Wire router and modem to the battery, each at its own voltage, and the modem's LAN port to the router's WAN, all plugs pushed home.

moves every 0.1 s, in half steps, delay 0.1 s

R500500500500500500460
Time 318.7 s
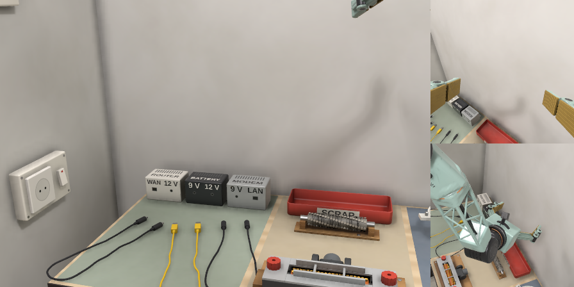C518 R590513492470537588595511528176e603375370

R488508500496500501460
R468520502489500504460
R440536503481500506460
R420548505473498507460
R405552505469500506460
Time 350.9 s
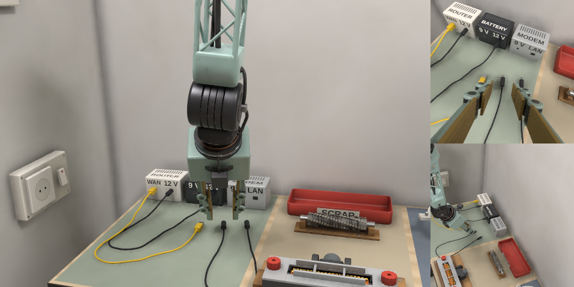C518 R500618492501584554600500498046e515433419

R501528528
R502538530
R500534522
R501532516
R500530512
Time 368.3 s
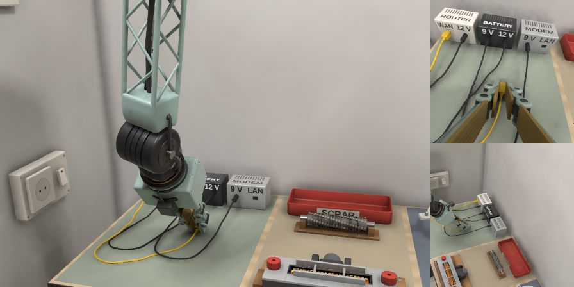C518 R485628497519576562596500471014e493452415

hold
hold
R500480500
R502458500
R513438502498500500500
R530438509
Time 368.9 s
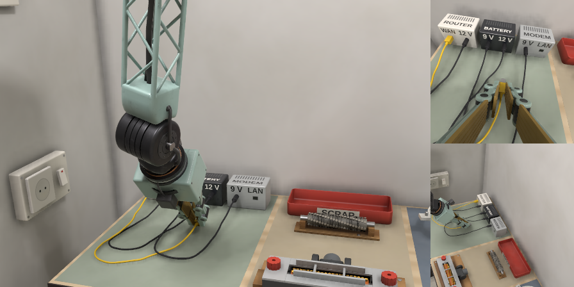C518 R485621497518576562596500472014e495445413

R560458517
R586484525
R599500530502500500500
R597500529
R580502528
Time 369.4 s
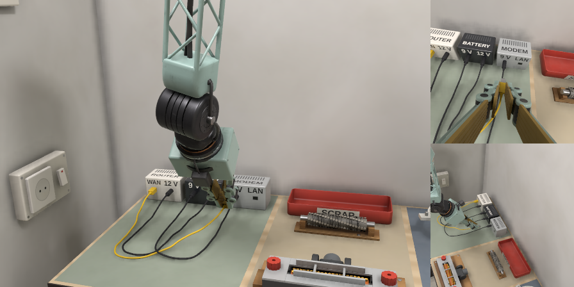C518 R506615503517576562596501472014e511438420

R564510527
R542518531
R525522536502500498500
R515524536
R509520529
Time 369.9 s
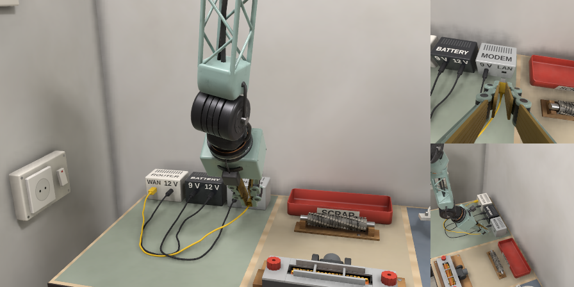C518 R517620511519576562596499472014e519443427

R503512518
hold
hold
hold
R503500506
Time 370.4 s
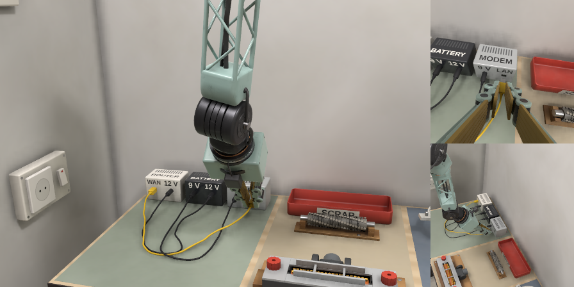C518 R518621514518576562596500472014e519444429

R505500513
R505502515
R502500512
R504498511
R505500515
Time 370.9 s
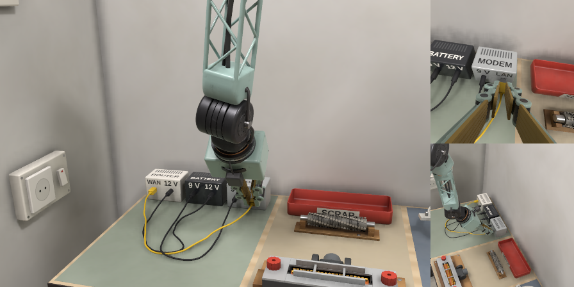C518 R519621517518576562596499472014e521445430

R506500519502500500500
R506500521
R506500523
R506500523
R504500520
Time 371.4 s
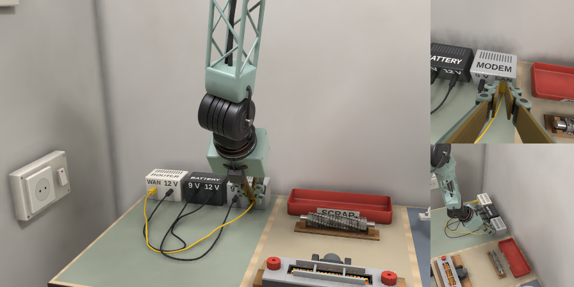C518 R520621519518577561596499472014e522445431

hold
R502500512
R501500506
R500500500
R499500496
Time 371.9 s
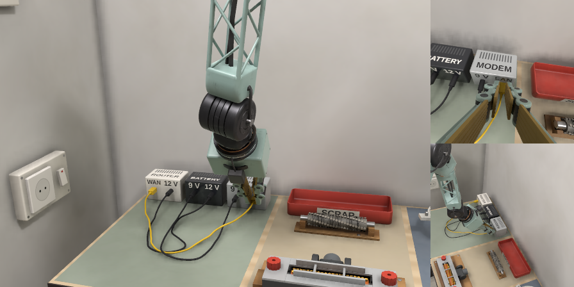C518 R520621519518576562596500472014e522446431

hold
hold
R502498500
R502498502500500498516
hold
R500500502
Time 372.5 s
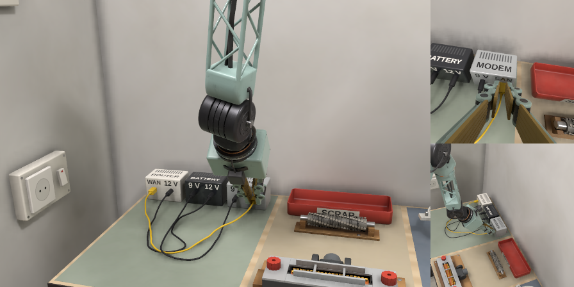C518 R520621519519576562596499472020e522446431

hold
hold
hold
R496486489500500500530
R493468475
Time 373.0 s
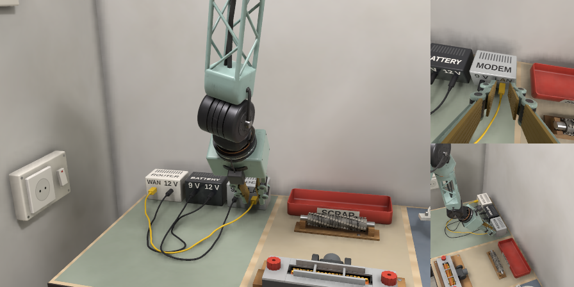C518 R520621519519576562596499472030e521445430

R489446463
R488438459
R491430461
R492428467
R494442477
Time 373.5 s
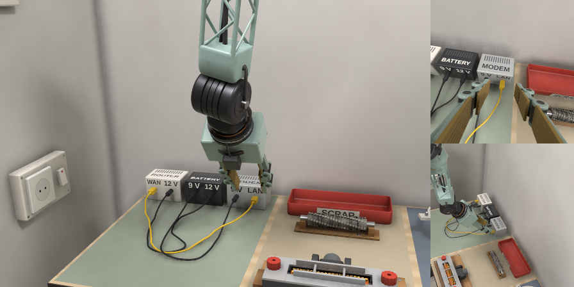C518 R517606510518575563596500473060e521430419

R495460485
R499482492
hold
hold
hold
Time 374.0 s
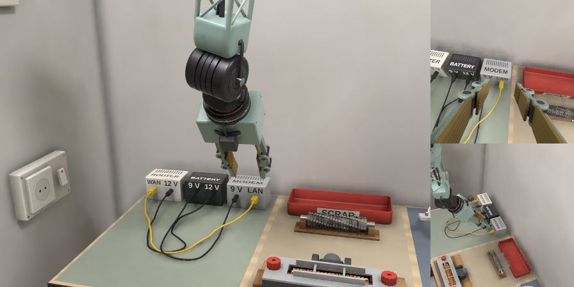C518 R516598507519576562596499472060e521425416

R483506509500500500464
R465514519
R439524532
R421526543500502502500
R408530550
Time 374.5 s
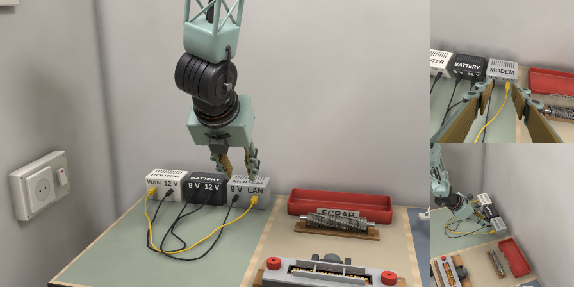C518 R507602512519576562596499472033e515432417

R406530550
R405530548
R411530549
R430530541
R453528533503498504500
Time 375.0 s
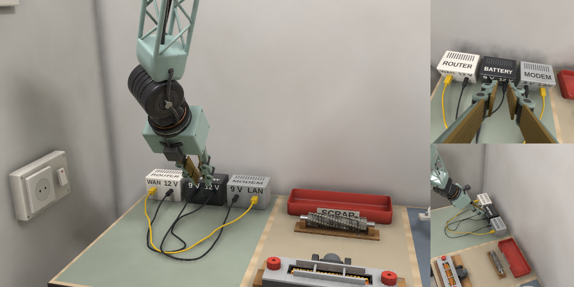C518 R483610525520577561595498470024e502448420

R480532524
R495538519
R503540516
R505532513
R503518508
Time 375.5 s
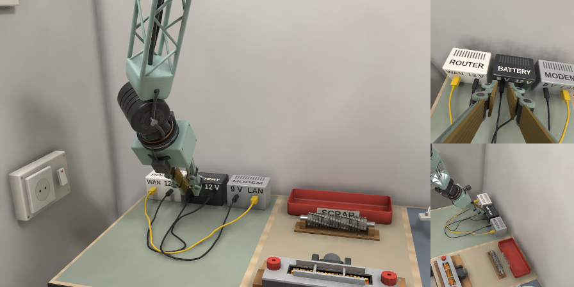C518 R479620530519577561596500470024e500458425

hold
R500498500
R500500500500500500476
hold
hold
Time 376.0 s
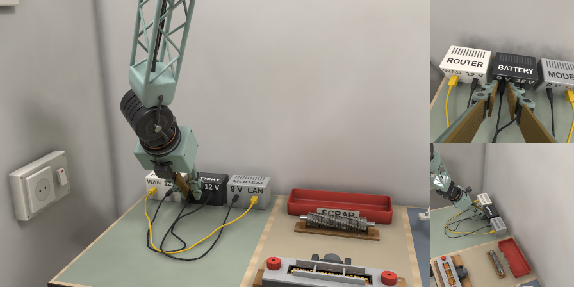C518 R479621531519576562596500471024e500458425

hold
hold
hold
hold
hold
R503500506
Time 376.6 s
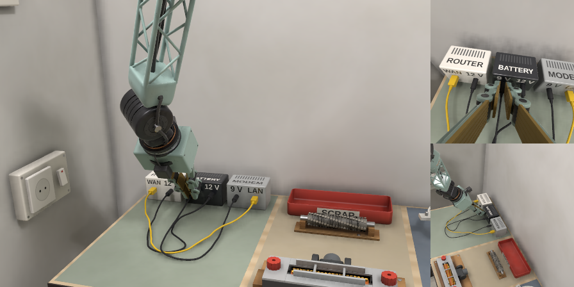C518 R479621531519576562596500471011e500458425

R504500511
R505500517500500500500
R506500521
R506500523
hold
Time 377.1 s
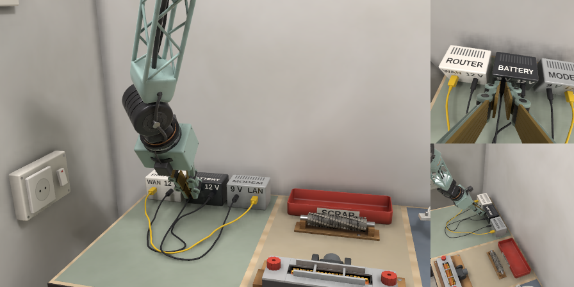C518 R479621531518578560596500471011e501458426

R503500514
R499500506
R498500500
R499500496
hold
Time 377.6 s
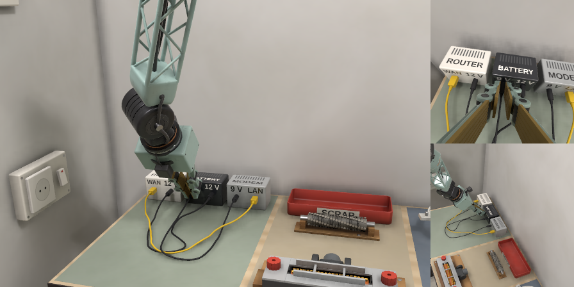C518 R480621531519577561596500471011e501458425

hold
R502500502
R503500504498502498518
hold
hold
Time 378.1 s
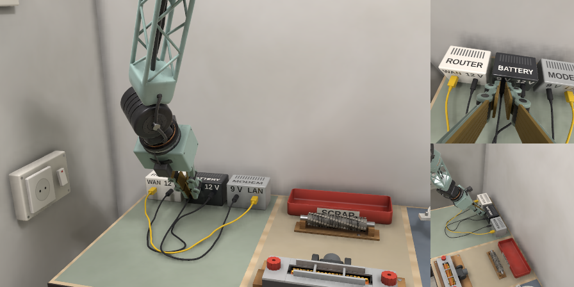C518 R480621531519577561596499471011e501458425

hold
hold
hold
hold
hold
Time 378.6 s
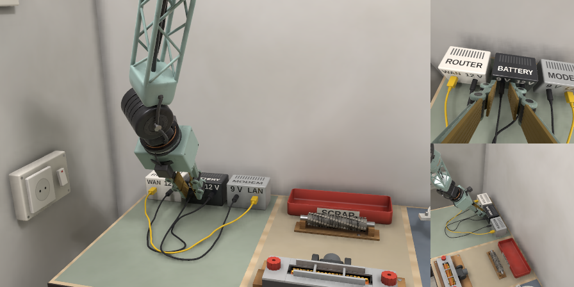C518 R480621531519577561596500471030e501458425

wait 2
R496486489500500500531
R493468475
R489446463
R489436461
R489428463
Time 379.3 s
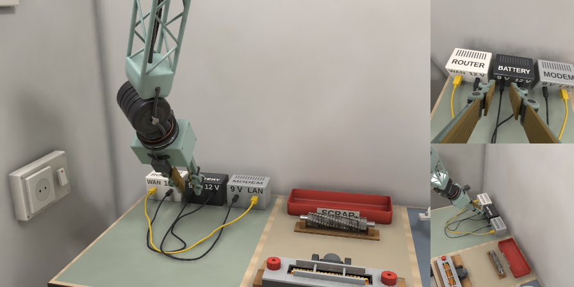C518 R478614526519576562596500471050e500449419

R490428467
R493444475
R495462483
R497482492
hold
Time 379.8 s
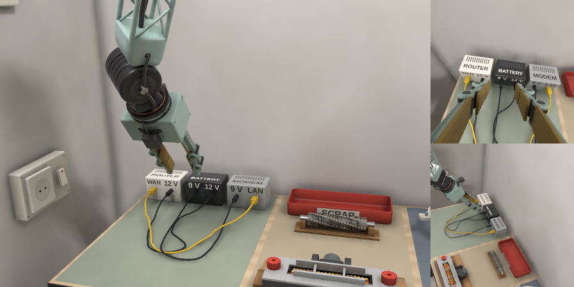C518 R476599519518576562596500471061e501437413

hold
R500502500500500500500
hold
hold
hold
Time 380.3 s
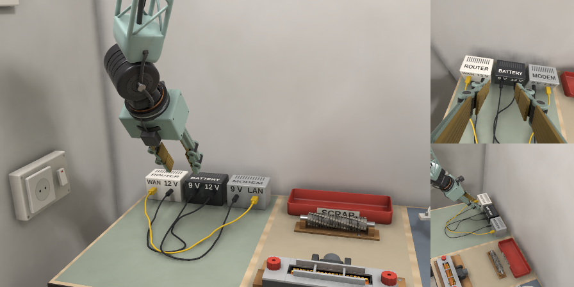C518 R476599519519577562596500471061e501438413

hold
hold
hold
hold
hold
